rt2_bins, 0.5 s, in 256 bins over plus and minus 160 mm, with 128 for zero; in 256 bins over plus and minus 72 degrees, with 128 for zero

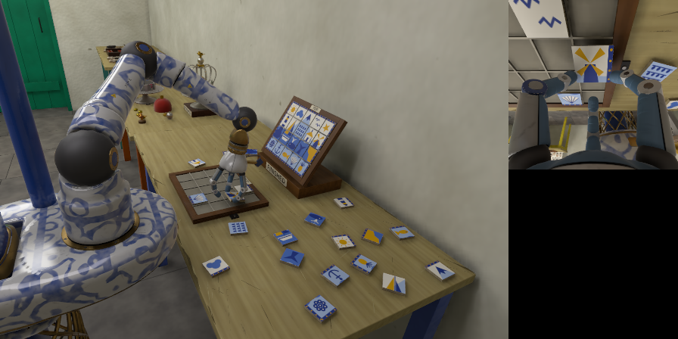R 426 174 56, -22 0 -97, -48 -87 11, 50, tips 0 -36 147, 31 18 147, -23 13 145. Base. Camera 91 -673 626, 40 79 -47, 90 -43 4

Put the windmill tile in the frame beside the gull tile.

0 127 129 118 130 116 126 193 128 127 128 129 130 128 128 128 128 128 128 128
